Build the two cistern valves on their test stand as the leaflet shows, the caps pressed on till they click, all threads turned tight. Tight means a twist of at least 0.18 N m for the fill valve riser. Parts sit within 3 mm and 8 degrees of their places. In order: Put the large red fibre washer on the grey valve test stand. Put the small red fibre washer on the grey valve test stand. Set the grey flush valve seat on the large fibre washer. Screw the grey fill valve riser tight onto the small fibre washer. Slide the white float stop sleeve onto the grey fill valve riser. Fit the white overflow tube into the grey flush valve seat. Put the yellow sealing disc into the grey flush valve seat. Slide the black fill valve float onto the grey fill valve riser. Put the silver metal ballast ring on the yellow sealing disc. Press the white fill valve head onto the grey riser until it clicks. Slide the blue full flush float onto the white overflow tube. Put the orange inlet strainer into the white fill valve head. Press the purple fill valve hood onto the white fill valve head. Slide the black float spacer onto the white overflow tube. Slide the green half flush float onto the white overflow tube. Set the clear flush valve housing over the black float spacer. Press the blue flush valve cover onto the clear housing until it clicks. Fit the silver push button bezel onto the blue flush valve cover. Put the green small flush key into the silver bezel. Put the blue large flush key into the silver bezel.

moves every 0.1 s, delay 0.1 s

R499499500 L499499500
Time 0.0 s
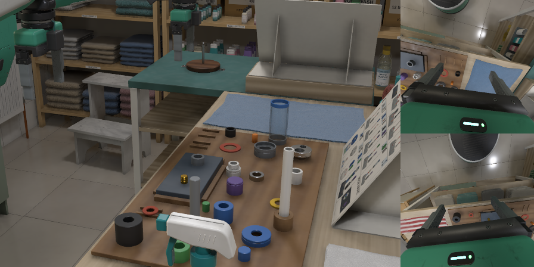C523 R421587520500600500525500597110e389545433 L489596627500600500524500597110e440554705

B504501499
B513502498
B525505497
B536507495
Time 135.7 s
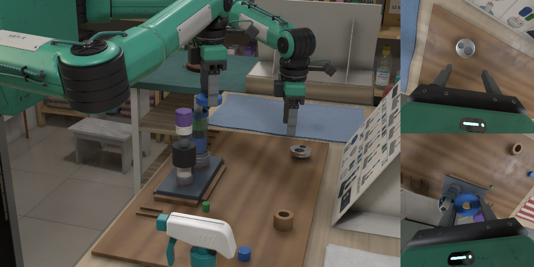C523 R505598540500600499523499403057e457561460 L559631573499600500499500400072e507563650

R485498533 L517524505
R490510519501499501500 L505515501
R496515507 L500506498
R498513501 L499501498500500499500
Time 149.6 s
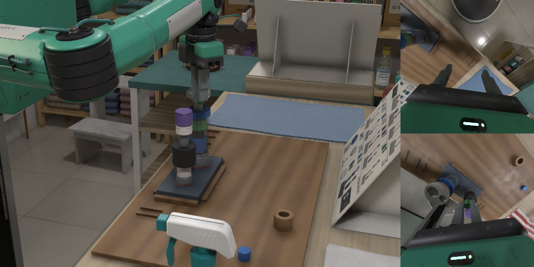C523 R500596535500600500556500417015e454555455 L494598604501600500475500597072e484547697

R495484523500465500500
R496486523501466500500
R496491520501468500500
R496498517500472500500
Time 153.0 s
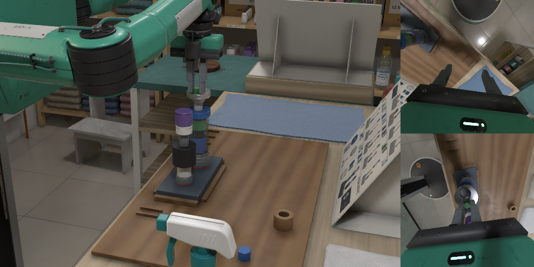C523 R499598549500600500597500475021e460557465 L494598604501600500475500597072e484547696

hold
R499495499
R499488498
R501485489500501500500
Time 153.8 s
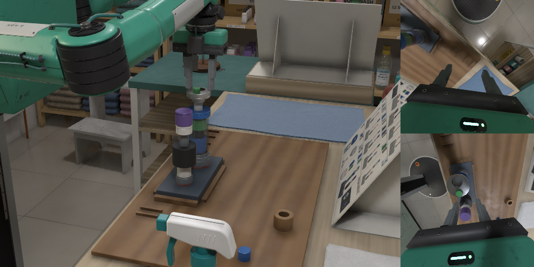C523 R501594539500600500596500472040e456555459 L494598604501600500475500597072e484547696

R513523443500504500500
R513526445500504500500
R513527445500504500500
R513529445500504500500
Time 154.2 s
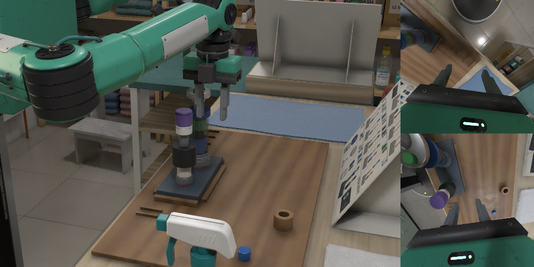C523 R507603515500600500594500466040e446561446 L494598604501600500475500597072e484547696

R513529446500504500500
R512530447500504499500
R512532448499503499500
R512533449499503499500e488510491
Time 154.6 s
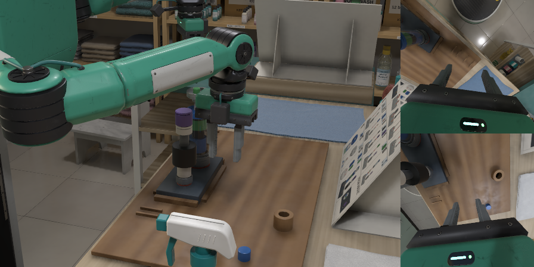C523 R513616492499600500592501461040e438567438 L494598604501600500475500597072e484547696

R512534450500504500500
R511534453500504500500
R509536459500503500500
R507531470499502499500
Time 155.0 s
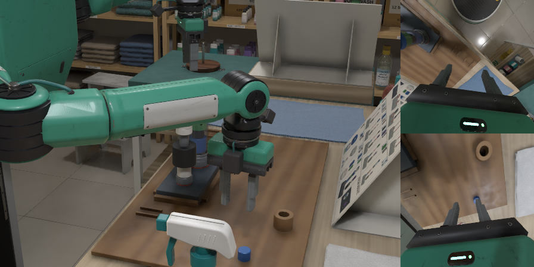C523 R519631471499600500590501456040e433572435 L494598604501600500475500597072e484547696

R503523484
R501513495
hold
R499500501
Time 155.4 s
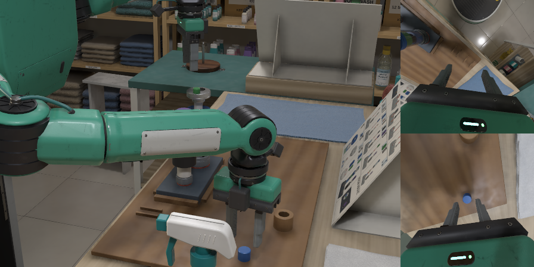C523 R521641462499600500589500455040e432576435 L494598604501600500475500597072e484547696

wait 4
R499499501
hold
R499499501
hold
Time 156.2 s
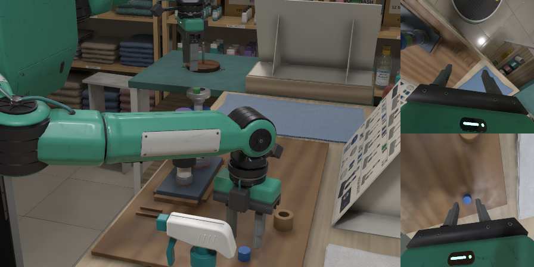C523 R521642463500600499589500455040e432576435 L494598604501600500475500597072e484547696

hold
R499505501501500500500
R499512501
R499515500
R499512500
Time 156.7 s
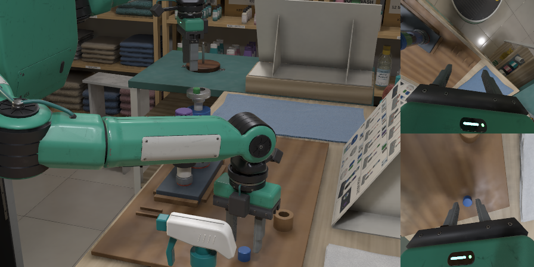C523 R521645463500600500589500455040e433577435 L494598604501600500475500597072e484547696

R499507500
hold
hold
hold
R499499500500500500460
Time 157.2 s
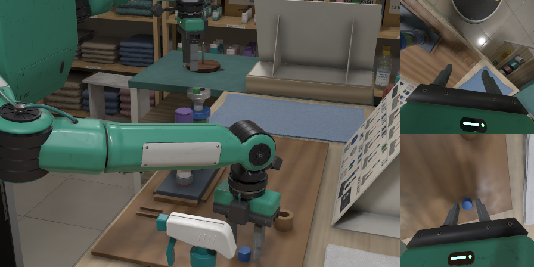C523 R521648463500600500589500455040e433579436 L494598604501600500475500597072e484547696

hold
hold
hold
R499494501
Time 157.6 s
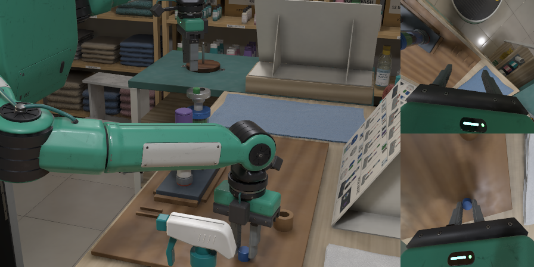C523 R521648463499600500589501455023e433579436 L494598604501600500475500597072e484547696

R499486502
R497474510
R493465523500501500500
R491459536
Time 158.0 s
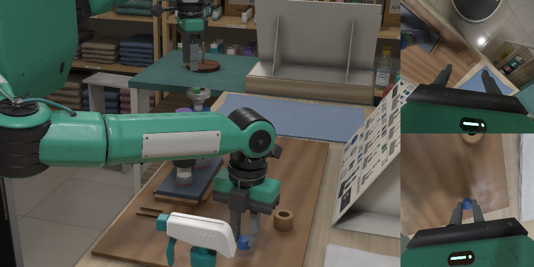C523 R521641466500600500589500455022e433577435 L494598604501600500475500597072e484547696

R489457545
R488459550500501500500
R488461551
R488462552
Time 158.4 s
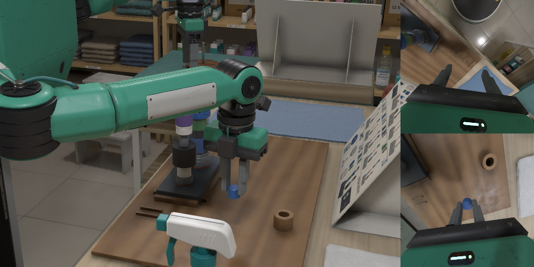C523 R516624484500600500588500453023e435571436 L494598604501600500475500597072e484547696

R487463553
R487465553500501500500
R487466554e523483522
R487466555e524482524
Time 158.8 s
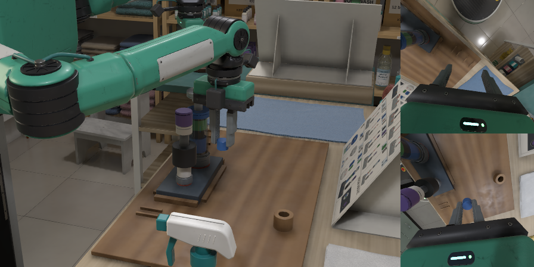C523 R511609507501600500588499452022e443565442 L494598604501600500475500597072e484547696

R486467555501501501500e524482527 Le501501499
R486469555
R486471555500501500500
R487473556
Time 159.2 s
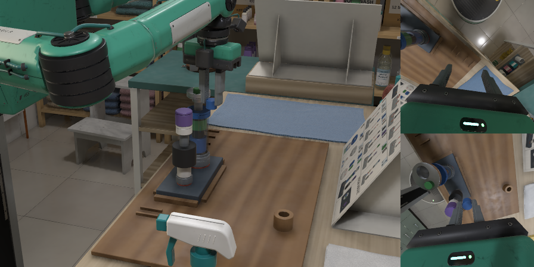C523 R506595530500600500587500451022e452557453 L494598604501600500475500597072e484547696

R486477556e520473537
R488486547e515475531 Le500497499
R491499534501501500500e511488524
R494511519e507503513
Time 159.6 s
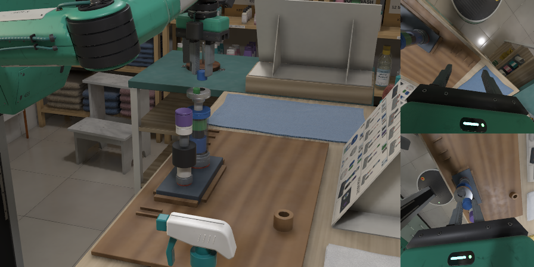C523 R501588552500600499587500451022e460547468 L494598604501600500475500597072e484547696

R497516506e504511505
R498513500
R498507499
hold
